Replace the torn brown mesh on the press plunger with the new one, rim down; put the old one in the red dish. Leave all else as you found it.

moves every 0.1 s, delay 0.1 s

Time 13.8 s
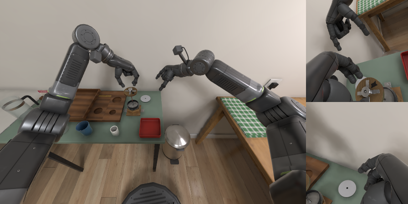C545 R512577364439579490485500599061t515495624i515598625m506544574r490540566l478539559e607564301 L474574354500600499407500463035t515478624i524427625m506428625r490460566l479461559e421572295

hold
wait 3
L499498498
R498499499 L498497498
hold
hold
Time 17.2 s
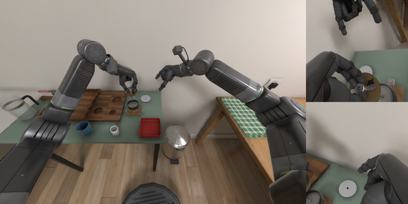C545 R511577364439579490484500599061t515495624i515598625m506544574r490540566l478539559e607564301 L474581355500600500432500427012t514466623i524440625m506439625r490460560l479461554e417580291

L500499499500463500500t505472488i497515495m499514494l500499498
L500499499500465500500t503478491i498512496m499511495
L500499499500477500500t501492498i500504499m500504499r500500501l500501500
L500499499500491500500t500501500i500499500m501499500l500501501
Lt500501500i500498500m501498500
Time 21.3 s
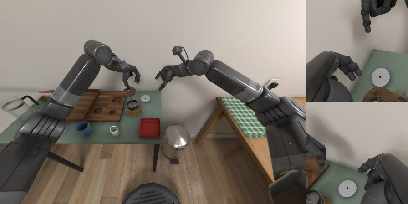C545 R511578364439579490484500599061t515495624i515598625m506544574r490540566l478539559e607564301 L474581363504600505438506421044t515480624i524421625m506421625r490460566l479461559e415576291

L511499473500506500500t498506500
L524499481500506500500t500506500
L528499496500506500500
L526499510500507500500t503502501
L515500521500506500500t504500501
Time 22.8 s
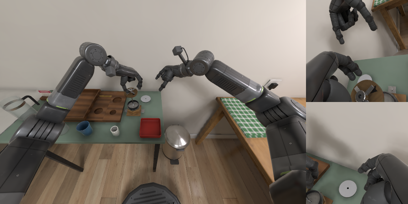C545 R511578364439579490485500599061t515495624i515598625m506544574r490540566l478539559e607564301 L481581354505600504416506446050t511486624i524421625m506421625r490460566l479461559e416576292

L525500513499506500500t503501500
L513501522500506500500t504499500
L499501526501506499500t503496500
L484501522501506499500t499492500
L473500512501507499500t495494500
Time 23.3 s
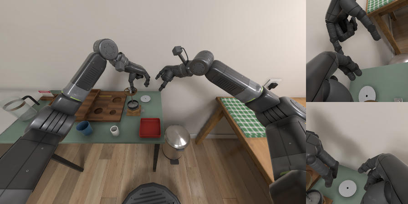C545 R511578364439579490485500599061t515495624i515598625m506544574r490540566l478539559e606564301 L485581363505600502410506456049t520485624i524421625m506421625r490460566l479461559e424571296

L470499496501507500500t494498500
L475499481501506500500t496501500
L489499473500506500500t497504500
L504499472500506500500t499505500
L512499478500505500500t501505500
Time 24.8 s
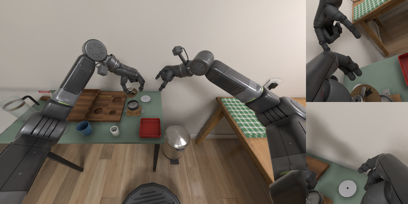C545 R511578364439579490484500599061t515495624i515598625m506544574r490540566l478539559e607564301 L480581352505600503405506468050t516486624i524421625m506421625r490460566l479461559e417575293

L499498499t500499500i499501500m500501500
L499494499t500494500i499503500m500503500r500500499l500500499
L497492502t500489499i499506500m500505499r500500497l500500497
L493494506t500485498i500508499m500507499
L489498506499500501500t500489498m500506499r500500497l501500497
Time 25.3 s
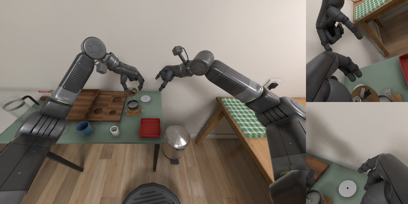C545 R511578364439579490484500599061t515495624i515598625m506544574r490540566l478539559e607564301 L478579354505600503405506468035t516476624i523426625m506426625r490460563l479461557e417574293

L487501504498500504500t499502501i501501500m500500501r500500503l500500503
L489503502499500505500t499505501m500499501
L493504500499500503500t500499500i500502500m500501500r499500502l500500502
L497503499t501490498i499506499m500506499r500500497l500500498
L499501499t500500501i499500500m500501500r499500500l500501500
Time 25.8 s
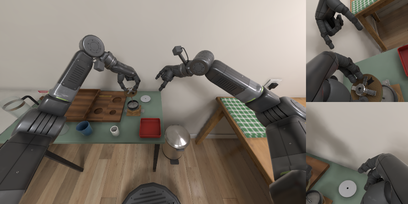C545 R511578364439579490485500599061t515495624i515598625m506544574r490540566l478539559e607564301 L474581355501600500405500468027t516472623i524431625m506429625r490460565l479461559e417572293

Lt499505501i500499501m500500501r500500501l500500501
Lt499501501i501502501m500503501
Lt500496500i501510500m500510500
Lt500492500i500509500m500509500
Lt500495499i499502499m500502499
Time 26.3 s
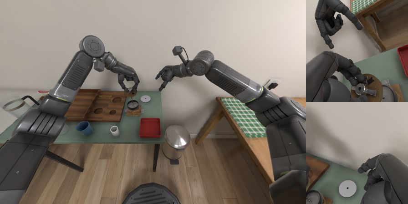C545 R511578364439579490485500599061t515495624i515598625m506544574r490540566l478539559e607564301 L474581355501600500405501468018t515471624i524438625m506437626r490460566l479461560e417572293

Lt501491498i499501499m500502498r500500497l500500498
Lt502487496i499504498m499505497l501500497
L499499499500493501500t501489497r500500497
L499499499500480501500t501490497i499506499m499507498r500500497l501499497
L499499498501471500500r500500497
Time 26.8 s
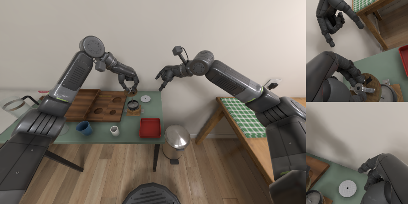C545 R511578364439579490485500599061t515495624i515598625m506544574r490540566l478539559e607564301 L474581355500600500410500457014t515467624i523438624m506436625r490460562l479460556e416573293

L500499498501467500500t501490497l500500498
L500500498500467500500t501489497m500506498r500500497l500500498
L500500499500466500500
L499500499500466500500r500499497l500499498
L500500499500467500500
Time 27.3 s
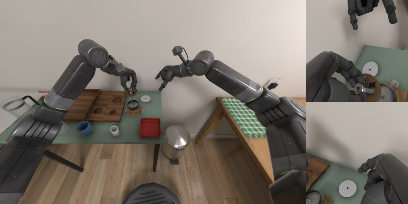C545 R511578364439579490484500599061t515495624i515598625m506544574r490540566l478539559e607564301 L474581355500600500448500414013t515467624i523439625m506438625r490460558l479460553e413576291

L500498499500472500500e504495504
L500496499500482500500r500499499l500499498
L499493499500490500500
L500491498500492500500t500491497m500505498
L500491498500493500500t500494499i500503499m501504499r499499499
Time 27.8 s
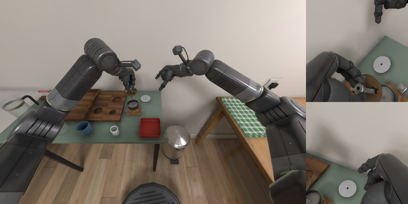C545 R511577364439579490484500599061t515495624i515598625m506544574r490540566l478539559e607564301 L474579355500600500478501402013t515467624i523439625m506437625r490458557l478458551e415573292

L500493499500494500500
L499495499500496500500t500493498r499499499
L499497499
hold
hold
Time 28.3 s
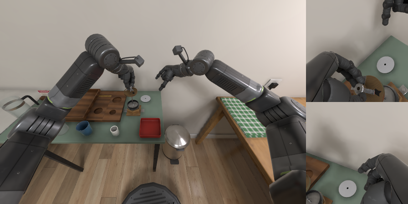C545 R511577364439579490485500599061t515495624i515598625m506544574r490540566l478539559e607564301 L475577355500600500484500401014t514467624i524439625m507437626r489457556l478458551e416572293

R491499497 L498490500500499499500
R482499494 L494482502500498497500
R469500491e483498512 L485478507500495491500t501494498i499502499m499504498
R459500488e476498516 L475482511501492486500
R451500486e470499518 L467491516501490483500
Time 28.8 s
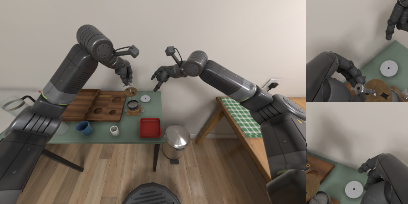C545 R500578361439579490484500599061t515495624i515598625m506544574r490540566l478539559e600564305 L470570358511599501491502400014t514467624i523439625m506437625r489457556l478458550e413570292

R450500486e467500518 L465501517501490483500m500503499
R455500487501501500500 L466509518501490483500
R461501489 L467515517501490482500
R472504491 L469518516501490483500
R481508494 L471521515501490483500
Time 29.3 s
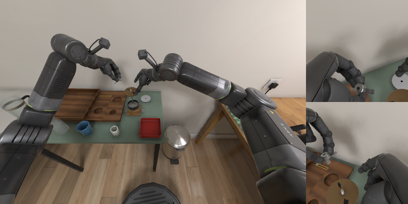C545 R480579355439579491485500599061t515495624i515598625m506544574r490540566l478539559e586564312 L454575367540591507509503400014t514467624i523439625m506437625r489457556l478458550e406580285

R489512496 L474523513501490484500t500495499l500500501
R493513498 L477523511501491485500
R496511498 L483518508500493488500
R498506499 L489512505500496492500
R499502499 L496505502501498496500
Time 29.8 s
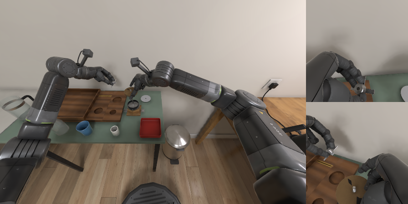C545 R476585354439579491485500599061t515495624i515598625m506544574r490540566l478539559e583567313 L444584373559580514523500403014t514468624i523439625m506437625r489457556l478458551e404589278

hold
hold
Rt500503500i500497500
Rt500508500i500492500
Rt500512500i500488500
Rt500511500i500489500
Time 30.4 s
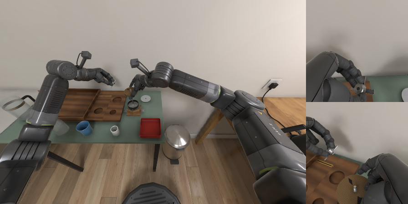C545 R475585355439579491485500599049t515503625i515590626m506544574r490540566l478539559e583568313 L444585373560579515523500403014t514468624i523439625m506437625r489457556l478458551e403590278

Rt499500500i500499500
Rt500504500i500495500m500500499r500500499l500500499
Rt500509500i500491500m500500497r500500497l501500497
Rt501512500i501488500
Rt500511500m500500497r500500497
R501497499t500512500i501488500m500500497r500500497l501501498
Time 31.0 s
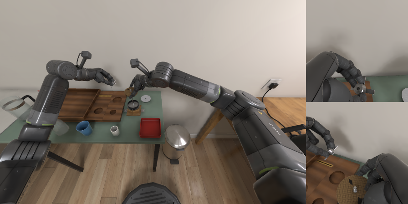C545 R475585355439579491485500599043t515507625i515586626m506544571r490540563l479539557e583568313 L444585373560579515523500403014t514468624i523439625m506437625r489457556l478458551e403590278

R501494499m500500497l501500498
R501490499m500500497r500500497l500500498
R500488498m500500497r500500497l500500498
R500487498
R500487499m500500497r499501497l500501498
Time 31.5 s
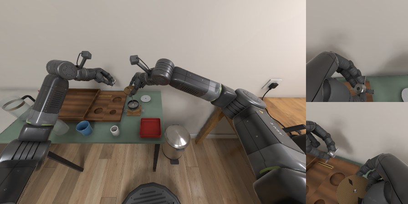C545 R475581354439579491485500599043t515507625i515586626m506544566r491540559l479540553e582566313 L444585373560579515523500403014t514468624i523439625m506437625r489457556l478458551e403590278

R501490499
R501493499
Rt501512499m500501498r500501499l500501499
hold
R500499499
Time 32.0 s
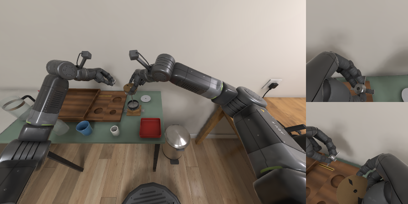C545 R476578354439579491485500599043t515507624i515586626m506545563r490541557l478541552e582564314 L444585373560579515523500403014t514468624i523439625m506437625r489457556l478458551e403590278

Rt501511500r500502499l500501499
hold
hold
R501499499
R502499499 L502498499
Re502497500
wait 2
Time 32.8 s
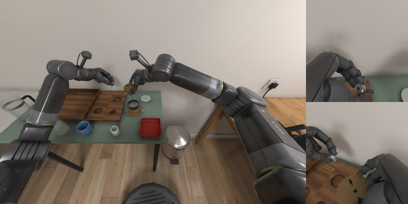C545 R476578354439579491485500599044t515507624i515586626m506545563r490543556l478542551e582563314 L444585373560579515523500403014t514468624i523439625m506437625r489457556l478458551e404590278

hold
R502490498
R504482495500498499500
R511476486502493497500
R518480476503488494500
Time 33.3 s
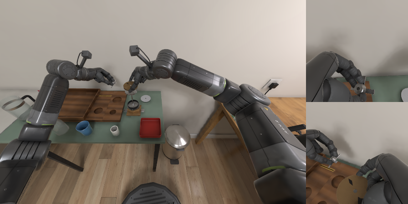C545 R478573352441580489481499598044t515507624i515586626m506545563r490543556l478542551e584560313 L445585373560579515523500403014t514468624i523439625m506437625r489457556l478458551e404590278

R524493470504484493500
R526509468504483492500
R525524469504483492500
R523529470505482492500e526508486
R521533472504482492500 Lt499494499i500501500l501500500
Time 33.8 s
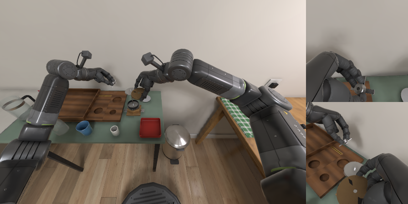C545 R490579337457588481454496589044t515507624i515586626m506545563r490543556l478542551e597561308 L444585373560579515523500403014t514468624i523439625m506437625r489457556l478458551e403590278

R519534474504482492500
R517538477504483492500
R515539480504483492500
R512540483504483493500
R509538486504484493500
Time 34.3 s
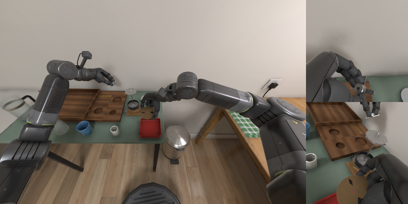C545 R499599326476594478429498570044t515507624i515586626m506545563r490543556l478542551e604568302 L444585373560579514523500403014t513467624i523438625m506437625r489457556l478458551e403590278

R505529491503489495500
R502520495502493496500
R500509498501496498500 Lt501495498i500502499
L500499499
R500499499
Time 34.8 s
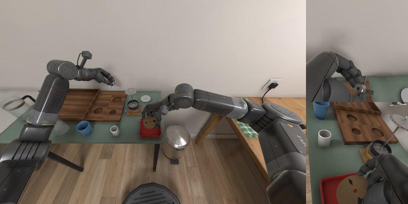C545 R501608324484596478421500561044t515507624i515586626m506545563r490543556l478542551e604571302 L444585373560579515523500403014t513467624i524439625m506437625r489457556l478458551e403590278

Lt501494499i500502500
hold
R501501499
R501505499e502500499 Lt501493498i499503499m500505498
R500511499e501502499
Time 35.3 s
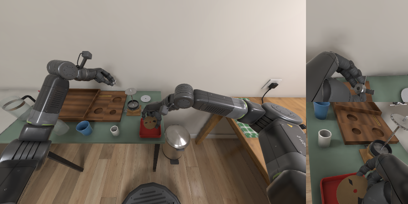C545 R501610324484596478421500561044t515507624i515586626m506545563r490543556l478542551e604571301 L444585373560579515523500403014t514467624i524439625m506437625r489457556l478458551e403590278

R500516500
R500518499
R500515499501501500500
R500513499
R500511499
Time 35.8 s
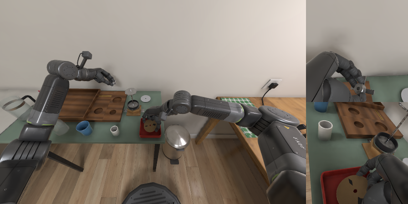C545 R501618324484596479421500561044t515507624i515586626m506545563r490543556l478542551e604575300 L444585373560579515523500403014t514467624i524439625m506437625r489457556l478458551e403590278

R500509499
R500506499
R500503499t501506500i500494500
Rt500499500i500501500
hold
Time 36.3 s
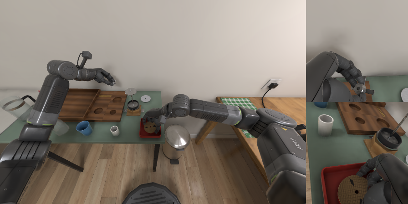C545 R501621324484596479421500561044t515507624i515586626m506545563r490543556l478542551e604576300 L444585373560579515523500403014t514467624i524439625m506437625r489457556l478458551e403590278

Rt500498500i500502500
Rt500498500i500502500
Rt500497500i500503500
Rt500492500i500506500m500499504r500498504l500498503
Rt499491500i500506500m500499506l500499503
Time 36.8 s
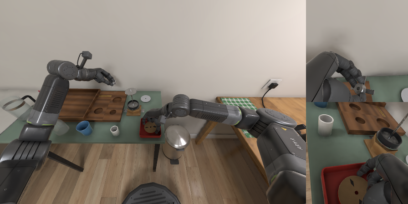C545 R501621324484596479421500561050t515502625i515591626m506545563r490543557l478542551e604576300 L444585373560579515523500403014t514467624i524439625m506437625r489457556l478458551e403590278

Rm500500506r500498507l501498506
Rt500499500m500500506l501499503
Rt500502500m500500505 Lt502493498m500505499
Rm500499504r500500502l500500502
Rt500501500r500500502
